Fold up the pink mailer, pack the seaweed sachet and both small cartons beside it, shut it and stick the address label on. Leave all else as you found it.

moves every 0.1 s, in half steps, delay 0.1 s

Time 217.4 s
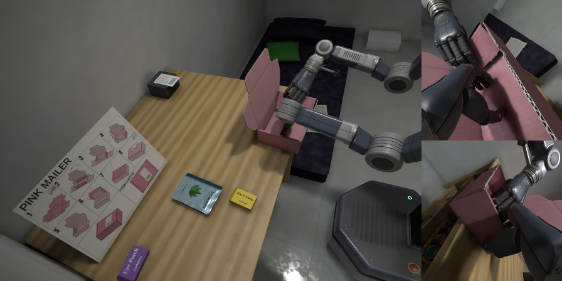C549 R565701470448586499466479408041t515532624i521591625m504586625r487577621l472565610e661677460 L553706438482598511453502412057t514489624i521417625m504416625r487415621l473413610e608668370

Rt502520492i500485500m500493499r500504500
Rt504533484i500477499m500489498
Rt504531483i500478498m500489498r500497500
Rt504530485i500482498m500491499r500494500l500497500
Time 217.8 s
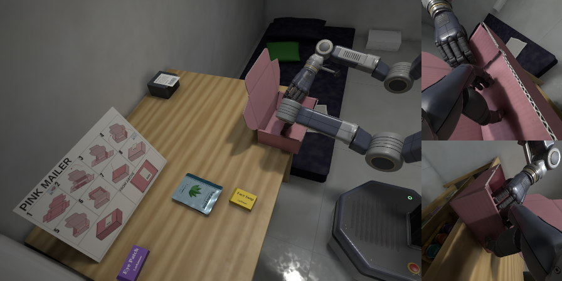C549 R565702471449586500465479409026t516540622i521582625m504580624r487582621l472583609e661677460 L553706438482598511453502412058t514489624i521417625m504416625r487415621l473413610e608668370

Rt504527486i499485497m500493499
Rt504527486r500495499l500496501 L500530494496500502500
Rt504528485i499483497m500492499r500495499l500497500
Rr500495499
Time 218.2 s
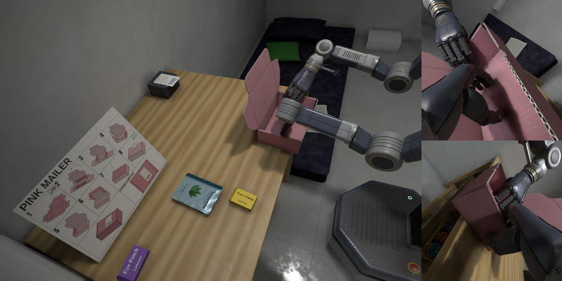C549 R565702472449586500465479409017t516544621i521577625m504575624r487576621l472581609e661677460 L553706438482598511453502412058t515490624i521418625m504416625r487415621l473413610e608668370

Rt504529484r500496500
R498494494r500498500l500497500
R499494498i500485497r500501501
R501492502m501493498r500502501
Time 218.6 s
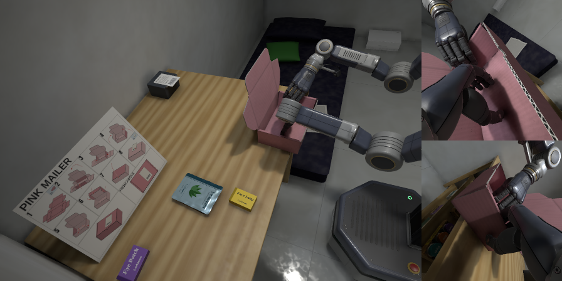C549 R566702472449586500465479409016t516544622i521576625m504574625r487572621l472578609e661677460 L553706438482598512453502412058t515490624i521418625m504416625r487415621l473413610e608668370

R502492504t504528484
R502492504t504529484i499482496m501490497r501494499l500497500
hold
hold
